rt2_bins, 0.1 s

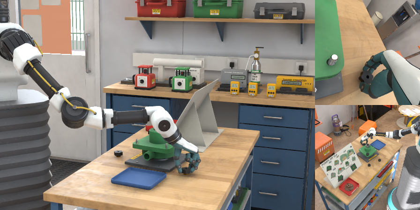R 518 -559 23, 0 0 -100, 100 -9 0, 28, tips 15 26 124, 24 68 125, 6 69 125, -10 42 56, -22 41 51. Base. Camera -395 -1956 615, 48 85 -20, 87 -49 1

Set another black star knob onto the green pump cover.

0 128 129 135 128 128 130 220 128 128 128 128 128 128 128 128 128 128 128 128 128 128 128 128 128 128
